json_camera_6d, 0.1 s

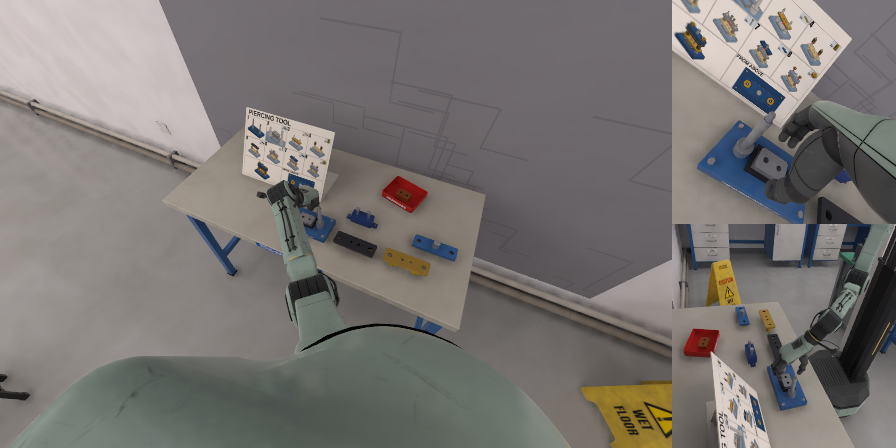R -123 -48 1053, 0 58 81, 43 -73 53, 66, tips 19 13 148, 31 99 150, 8 99 150, -13 48 80. Base. Camera 1713, 0 -59 -81
{"arm": {"position": [-0.123, -0.048, 1.053], "rotation": [-0.904, -0.347, 0.250, 0.428, -0.735, 0.526], "gripper": 0.066, "thumb": [0.019, 0.013, 0.148], "index": [0.031, 0.099, 0.150], "middle": [0.008, 0.099, 0.150], "ring": [-0.013, 0.048, 0.080]}, "base": [0.000, 0.000, 0.000]}

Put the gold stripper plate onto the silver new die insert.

{"arm": {"position": [-0.113, -0.070, 1.014], "rotation": [-0.904, -0.346, 0.252, 0.428, -0.733, 0.529], "gripper": 0.067, "thumb": [0.019, 0.014, 0.148], "index": [0.031, 0.099, 0.150], "middle": [0.008, 0.099, 0.150], "ring": [-0.013, 0.048, 0.080]}, "base": [0.000, 0.000, 0.000]}
